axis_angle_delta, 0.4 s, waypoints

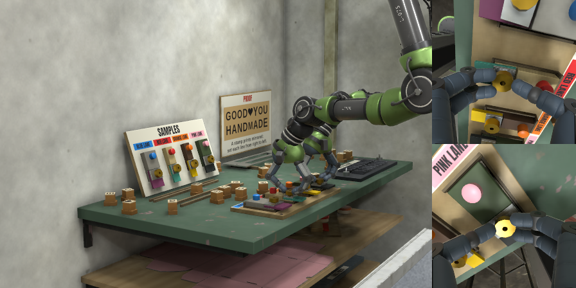R 321 9 35, -3 -5 -100, -54 -84 5, 18, tips 0 -18 129, 12 15 130, -12 18 130. L 320 189 36, -6 0 -100, 99 11 -6, 17, tips 0 18 129, 12 -18 131, -12 -16 130. Base. Camera -468 1648 435, 57 -81 -16, -82 -58 -1

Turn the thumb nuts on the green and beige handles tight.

right position: 0.0 0.0 0.1; rotation: 0.00 -0.01 1.00 49.9; gripper: 2.3; thumb: 0.0 -0.2 0.0; index: 0.0 0.3 0.0; middle: 0.0 0.3 0.0
left position: 0.0 0.0 0.1; rotation: 0.00 0.00 1.00 50.5; gripper: 2.4; thumb: 0.0 0.2 0.0; index: 0.0 -0.3 0.0; middle: 0.0 -0.4 0.0
base: 0.0 0.0 0.0
